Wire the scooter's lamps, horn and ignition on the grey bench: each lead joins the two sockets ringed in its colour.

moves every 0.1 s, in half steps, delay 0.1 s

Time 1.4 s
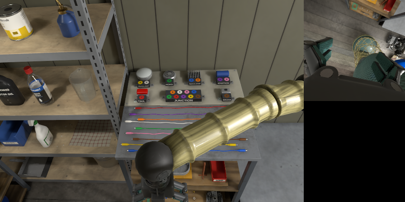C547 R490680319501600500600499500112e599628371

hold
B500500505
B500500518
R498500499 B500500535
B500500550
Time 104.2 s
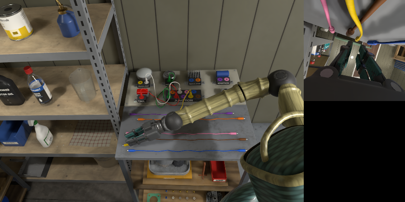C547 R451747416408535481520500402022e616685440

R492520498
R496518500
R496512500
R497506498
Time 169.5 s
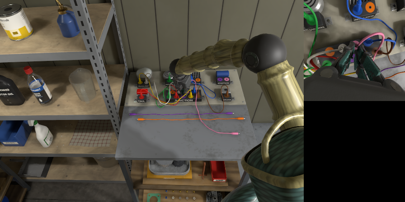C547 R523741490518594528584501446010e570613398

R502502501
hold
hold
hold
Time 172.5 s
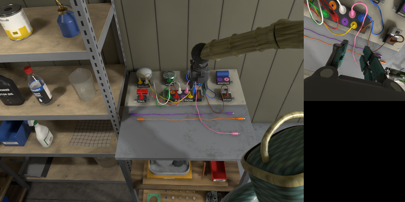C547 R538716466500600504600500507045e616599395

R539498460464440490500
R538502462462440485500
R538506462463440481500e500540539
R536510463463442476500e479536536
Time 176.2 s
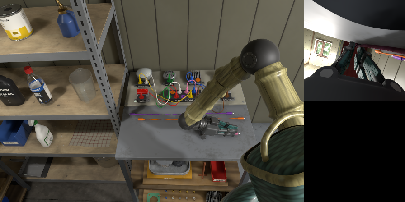C547 R575750427595530493507500600011e573626410

hold
R497478501e512486495
R493452508501500503500e522468483
R495422525501504510500e547444474
R498406543502510520500e579432472
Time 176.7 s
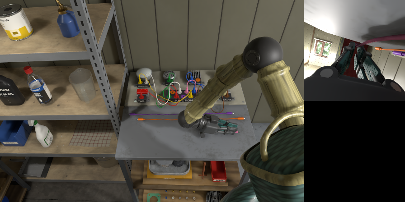C547 R574745428595531494507500600011e576622408

R507410560505518535500e614434479
R516422572508524549500e641446485
R520438577513528554500e652462489
R522452578516530556500
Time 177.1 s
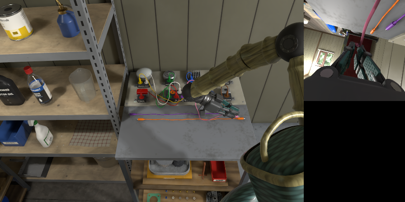C547 R575726440582555484519500598011e599609404

R522464578519534555500
R523470576523538553500
R523480576527540548500e623508488
R520486577531542546500
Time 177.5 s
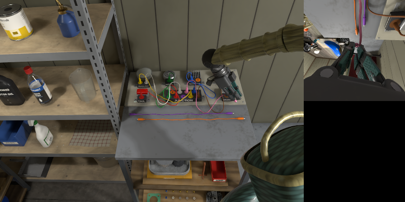C547 R580718457548585477544499590011e629606402

R517494577533546543500
R515500578535548539500
R513506581538552534500e561508483
R512510583539554528500e540502484
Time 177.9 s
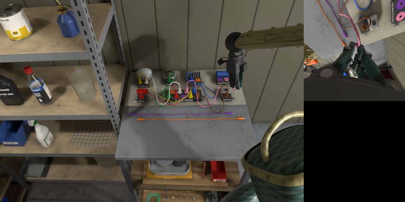C547 R584716475512599489572499569011e650609399

R508518586539554520500e508494491
R504526588537554517500
R503538590535550511500
R503550590529544506500
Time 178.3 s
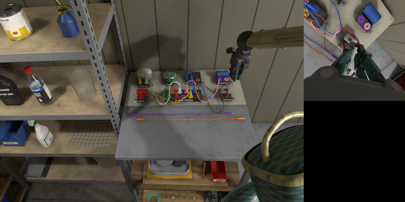C547 R587719494495599516594499534011e653608397

R505560575518528501500
R505564554509512501500e469534542
R506554529e489532531
R504538509e492518518
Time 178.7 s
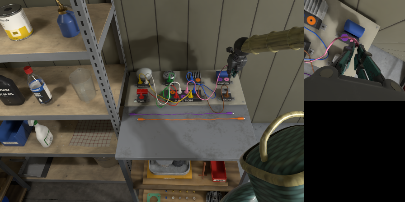C547 R588731510498595530599498513011e642612404

R498518499e492506509
R495506497e495502504
Re496502502
hold
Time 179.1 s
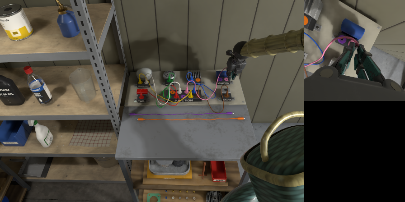C547 R588736511498595531599498513011e641614407

hold
R498500499
R496502500
R494504499
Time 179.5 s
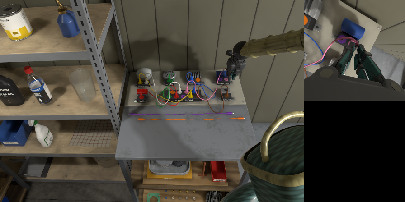C547 R588736511498595531599498513011e641614407

R491504499
R491506499
R491508499498500499500
R493508500
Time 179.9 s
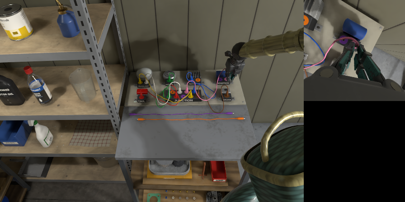C547 R587737511498595531599498513011e639614408

R497508501
R498510499
R501512498
R499514497
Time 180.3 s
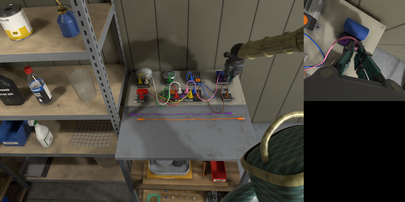C547 R586739511498595531599498513011e638615409

R501516498
R500520500
R500524500
R500526500
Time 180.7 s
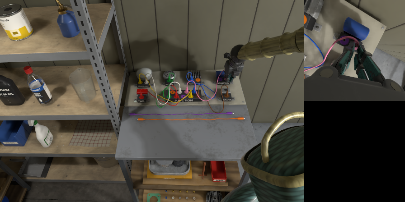C547 R586740511498595532599498513011e637615409

R501530498
R500532500
R499502502500500500500
R499502502496500500500
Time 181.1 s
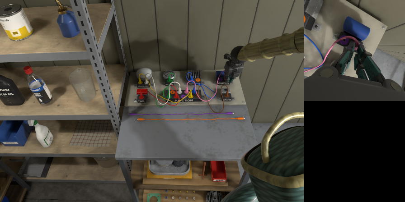C547 R586741511498594533599498512011e636615409

hold
R500502500
hold
hold
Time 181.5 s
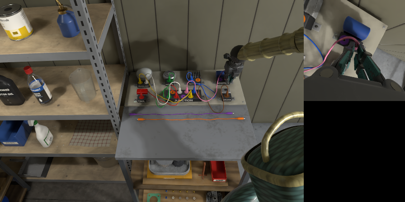C547 R586741511498595531599498512011e637615409

R500500500498498499500
R500498500
hold
hold
